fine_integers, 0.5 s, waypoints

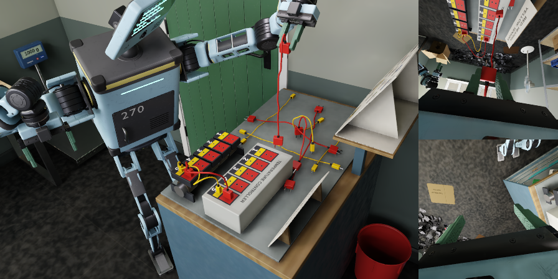R 321 -367 310, 0 0 -100, 0 100 0, 110. L 529 350 492, 24 -66 -71, 94 34 0, 31. Base. Camera 1303 -342 936, -71 36 -60, 52 85 -11
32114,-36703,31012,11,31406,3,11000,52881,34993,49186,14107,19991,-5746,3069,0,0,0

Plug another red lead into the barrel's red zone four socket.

32110,-36705,31013,11,31406,4,11000,52877,34993,49203,14103,19984,-5749,1769,0,-4,-1
